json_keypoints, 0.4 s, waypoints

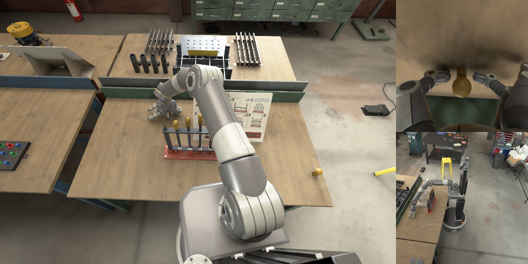R 759 206 15, 26 2 -97, 8 100 4, 46, tips 0 -36 158, 30 125 157, 0 33 160, -30 124 157. Base. Head -10 58. Camera 8 145 957, 52 -9 -85, -17 -98 0
{"arm": {"points": [728.4, 203.9, 131.1, 756.5, 173.3, 13.9, 761.9, 238.6, 16.5], "thumb": [0.0, -35.7, 157.7], "index": [30.3, 124.7, 156.9], "middle": [0.0, 33.2, 160.3], "ring": [-30.3, 124.2, 156.9]}, "base": [0.0, 0.0, 0.000], "head": [-0.176, 1.014]}

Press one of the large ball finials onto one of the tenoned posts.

{"arm": {"points": [728.2, 204.1, 131.4, 756.7, 177.7, 14.3, 761.4, 234.6, 16.6], "thumb": [0.0, -32.7, 157.7], "index": [30.3, 125.5, 156.8], "middle": [0.0, 28.2, 160.3], "ring": [-30.3, 123.4, 157.7]}, "base": [-0.1, 0.0, 0.000]}
